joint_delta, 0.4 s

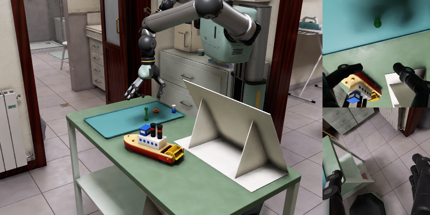R joints 84 126 -57 142 -63 11 -139, 372 -467 302, 68 4 -73, -15 -97 -20, 126, tips 0 -75 145, 23 74 147, 0 74 147, -23 74 147. L joints 120 34 -126 103 -73 17 153, 531 246 144, -1 12 -99, -100 2 1, 54, tips 0 41 140, 23 -103 129, 0 -31 131, -23 -101 131. Torso joints 714. Base. Camera 900 1587 654, -28 -88 -37, -95 30 1

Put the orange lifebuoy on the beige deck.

R500499502499499501501500 L439463562577540445596483t500493495i500501501m500506498r500498498 T499 B500500500
